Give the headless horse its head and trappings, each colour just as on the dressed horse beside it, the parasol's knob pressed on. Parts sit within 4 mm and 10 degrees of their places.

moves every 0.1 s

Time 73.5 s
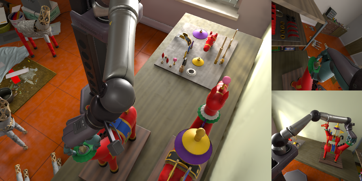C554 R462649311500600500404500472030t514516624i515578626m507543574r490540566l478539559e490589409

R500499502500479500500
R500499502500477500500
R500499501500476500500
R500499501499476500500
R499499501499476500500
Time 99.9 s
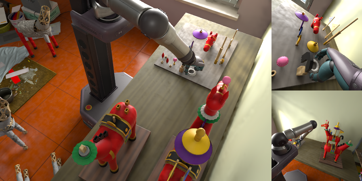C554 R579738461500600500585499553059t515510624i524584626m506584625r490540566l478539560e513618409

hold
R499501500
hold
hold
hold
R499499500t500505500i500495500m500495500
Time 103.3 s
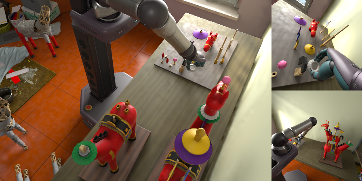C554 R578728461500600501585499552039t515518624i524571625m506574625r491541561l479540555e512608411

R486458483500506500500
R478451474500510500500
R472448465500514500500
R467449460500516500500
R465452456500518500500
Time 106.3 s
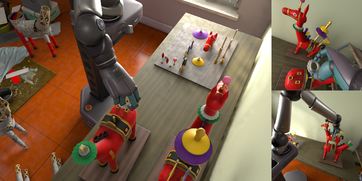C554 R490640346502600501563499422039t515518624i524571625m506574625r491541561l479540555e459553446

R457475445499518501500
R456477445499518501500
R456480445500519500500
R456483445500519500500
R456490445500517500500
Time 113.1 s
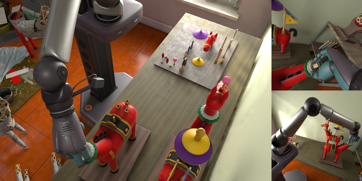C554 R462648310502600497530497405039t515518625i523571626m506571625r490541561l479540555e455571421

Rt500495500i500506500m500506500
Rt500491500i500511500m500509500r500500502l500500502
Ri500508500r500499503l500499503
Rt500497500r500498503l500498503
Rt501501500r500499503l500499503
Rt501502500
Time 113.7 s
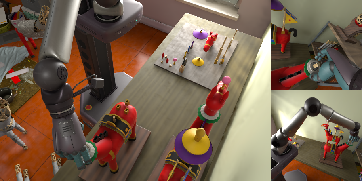C554 R462648310502600498530497405056t515511625i524581626m506581625r490540565l478539559e455571421

R500497502t500502500
R500489502r500500501
R500480502l501500500
R500472502
R500470502
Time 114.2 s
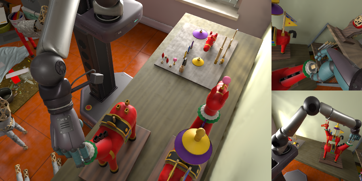C554 R462643310502600497530497405054t515512625i524581626m506581625r490540566l479539560e456570422

R499476502
hold
hold
hold
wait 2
Rt500498500i499504500m500495499
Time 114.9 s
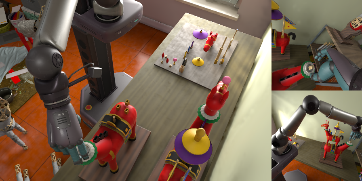C554 R462638310502600497530497405054t515512625i524581626m506581625r490540566l479539560e456569423

Rt500490501i497512501m499482489
Rt500482500i494520500m499469472
Rt500479498i494518498m500470458
Ri495512497m501482466
hold
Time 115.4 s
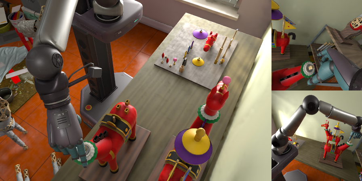C554 R462638310502600498530497405067t515492624i517601625m506546589r490540566l479539560e456569423

Rm500498493
Rm500500495
R501497503t500509501i499494501
R504488508500499500500t500515501i499488502
R510479516500497500500t500514501i499488501
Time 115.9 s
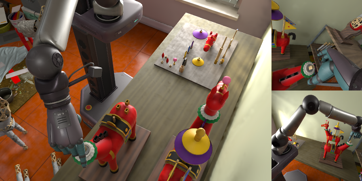C554 R462638311502600498530497405060t515497624i515599625m506544575r490540566l479539560e457568423

R519478532500492500500t500511500i500487500
R528483547500486500500t500512500i500489500
R534493558500481500500t500512500i500488500
R537501563500477500500t500512500i500488500
R539508564500475500500t500510500i500488500
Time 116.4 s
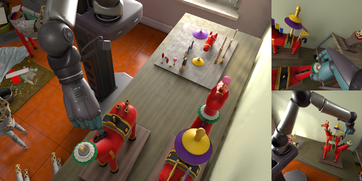C554 R472632327502600498547497412032t515515625i515580625m506544575r490540566l479539560e456559436

R539512565500475500500t500509500i500488500
R539515564500476499500t500508500i500488500
R539516564500476499500t500508500i500494500
R538518563500477499500t500504500i500495500
R538519563500478500500t500500499
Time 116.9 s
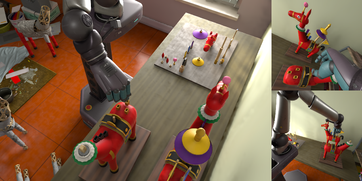C554 R486637350503600498571496430014t515527625i515566626m506544575r490540566l479539560e455552450

R537521563500479500500t501504498i501492498m500500499r500500499l500500499
R537522562500480500500t501500500i500499500r500501500l500499500
R537523562500481499500t500505500i500496499l500500499
R537523562500483499500t501508499i501493498m500500497r500501498l500501498
R537523561500484499500t500501500i500502500m500500501r500500501l500500501
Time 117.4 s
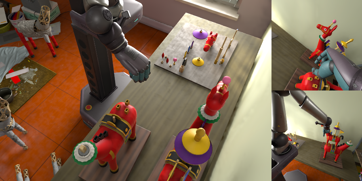C554 R503647377504600498589496455005t515532624i516559624m506544573r490541565l478539558e457549459

R537524561500485500500i499505501
R537525561500487500500m500500502l500500501
R536526561500488500500
R536526561500490499500l501500500
R536526561500491499500
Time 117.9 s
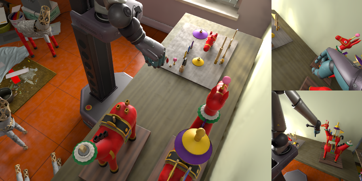C554 R518657400504600498596495471009t515530624i515563625m506544575r490540566l478539559e460547464

R536526560500493499500
R536527560500495500500
R535527559500497500500e496504482
R534527557500498499500e489509467
R527522547e489511463
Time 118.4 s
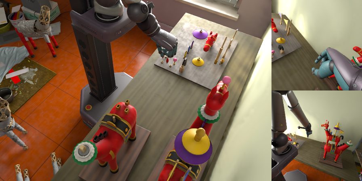C554 R533668424505600498597494478009t515530624i515564625m506544575r490540567l479539560e460548460

R519518538501499500500e501508474
R513514529501500501500e519501493
R512512525e531497506
R512511522500501500500e534496511
R513510521e533497511
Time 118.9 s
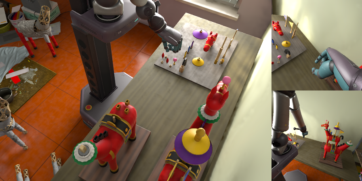C554 R540674437505600499598495479009t515530624i515564625m506544575r490540567l479539560e466549456

R513510520500502499500e531499509
R512510521e532499510
R512511521500502500500e533500513
R512511521499502500500e536500518
R512511521499502500500e537501522
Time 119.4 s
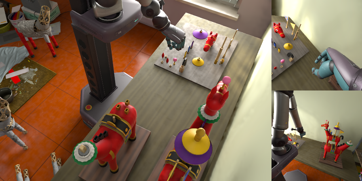C554 R545679445505600499597495476009t515530624i515564625m506544575r490540567l479539560e479549460

R512510521499502500500e537502526
R511510520500502500500e535503528
R511509519500502500500e532504527
R511510519500502500500e532505530
R511510519499502500500e532507536
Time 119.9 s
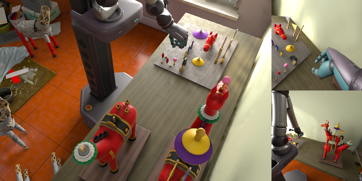C554 R549682452505600499596495474009t515530624i515564625m506544575r490540567l479539560e493550470

R511510519499502500500e533509544
R511510520499503499500e533512554
R512511522500503499500e533517563
R513513524500504499500e530522570
R514513525499504500500e525527573
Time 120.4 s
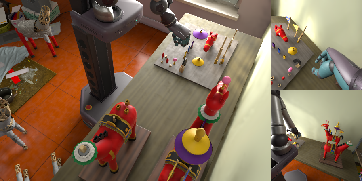C554 R555688461505600498595494469009t515530624i515564625m506544575r490540567l479539560e506555491

R516514527499504500500e520532578
R520518532499506499500e515543591
R524523539499507499500e507555600
R527529546499509499500e496566604
R530533551499511499500e487569595
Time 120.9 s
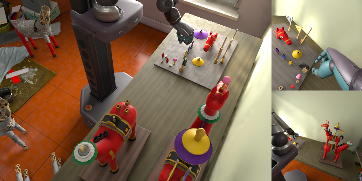C554 R563696474505600497592494461009t515530624i515564625m506544575r490540567l479539560e512572525

R531537553499512499500e482568580
R531540553500513499500e483563562
R530544550500513499500e487559548
R527547546500512499500
R522547537500509499500
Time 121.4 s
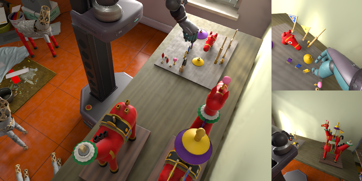C554 R574710492505600496585494448009t515530624i515564625m506544575r490540567l479539560e507597550

R515543526500506499500
R508532515
R503519507
hold
hold
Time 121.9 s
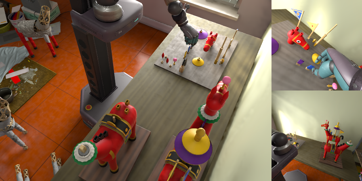C554 R580724501505600495581493442009t515530624i515564625m506544575r490540567l479539560e508609555

hold
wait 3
R499499498
R499499497
hold
hold
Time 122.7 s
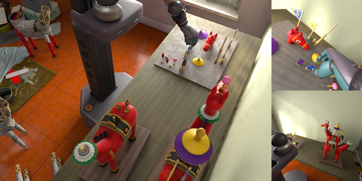C554 R580724501505600496581493442009t515530624i515564625m506544575r490540567l479539560e508609555

hold
R500509498
R500518498501501500500e502521505
R500523499e502528506
R500522500e502527505
R500515500501500500500e500519504
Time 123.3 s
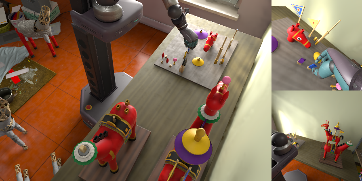C554 R580730500505600496581494442009t515530624i515564625m506544575r490540567l479539560e508616556

Re500511502
hold
hold
hold
hold
Rt500504500i501496500
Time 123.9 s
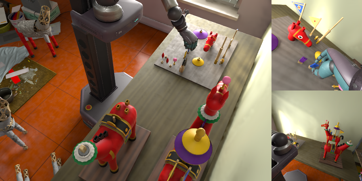C554 R580732500505600497581494442009t515530624i515564625m506544575r490540567l479539560e508619557

hold
Ri501495500
Rt500503500i500496500
Rt500503500i500496500
Rt500503500i500495500
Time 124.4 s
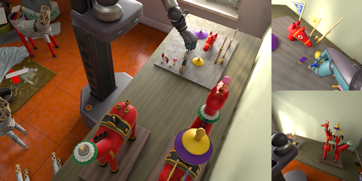C554 R580732500505600497581494442000t515535624i516557625m506544574r490540567l479539560e508619557

Rt499503500i500495500
Rt500503500i501495500
Rt499500500i501497500
Rt501504499i501495498m500500499r500500499l500500499
Rt501507497i501492496m500500497r500500497l500500497
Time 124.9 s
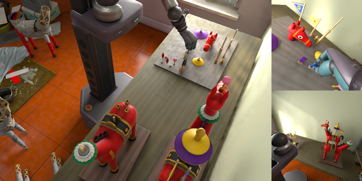C554 R580732500505600497581494442000t515536624i517553626m506544574r490540566l479539560e508619557

Rt501508497i501493497l501500497
Rt501509498i501492498m500500497r500500497
Rm500500497r500500497l501501497
Rm500500497
Rm500500497r500500497l500500498
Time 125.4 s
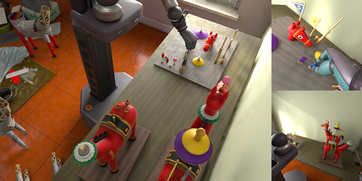C554 R580732500505600497581494442000t515537625i516552626m506544569r490540562l479540555e508619557

Rt501508497m500500497r500500497l500500498
hold
Rm500500497r500501498l500501498
hold
R499494500
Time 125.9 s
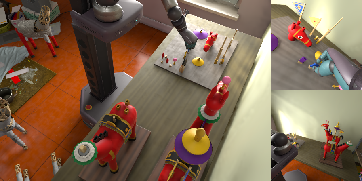C554 R580732500505600497581494442000t515537624i517552626m506544565r490541559l479540553e508619557

R499485499i501493497m500501499r500501499l500501499
R497473496
R493461489e493466495
R487453479r499501499e489463495
R480450469e488464495
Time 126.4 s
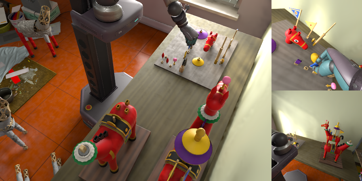C554 R578722498505600497581494442000t515538624i516553626m506545564r490542557l478541551e506610556

R474451460e489468494
R470454453500499500500e492474494
R467457450e495480494
R466460448e501482491
R465462447e507482487
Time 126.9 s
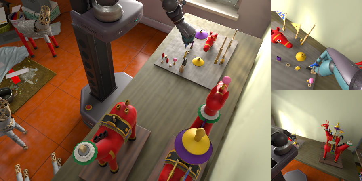C554 R569705482505600497582494443000t515538624i516553626m506545564r490542557l478541551e503600553

R464464445e514483483
R464465444500499500500e520484480
R464467444e526486476
R464468444e530486471
R463469443
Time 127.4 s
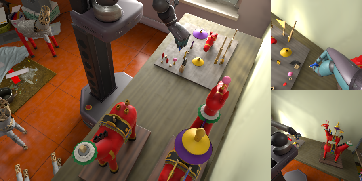C554 R555691461505600497582494443000t515538624i516553626m506545564r490542557l478541551e511593545

R463470443
R462471443500499500500
R462471443t502508498
R462471442
R462472442
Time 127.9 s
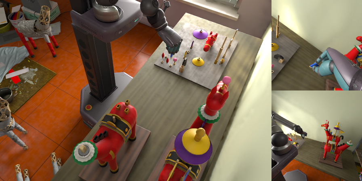C554 R539678436505600497583494444000t515538624i516553626m506545564r490542557l478541551e526586525

R462473442
R462473442500499500500
R461474441
R461474441e506484424
R461475441e502488426
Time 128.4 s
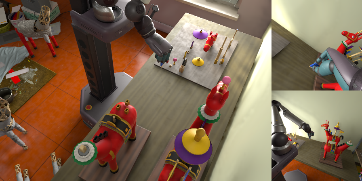C554 R525668413505600497583494445000t516538624i516553626m506545564r490542557l478541551e533578495

R461475441e497490428
R461476441500499500500e492492430
R460476441e488494431
R460477441e485497433
R460478441e482499435
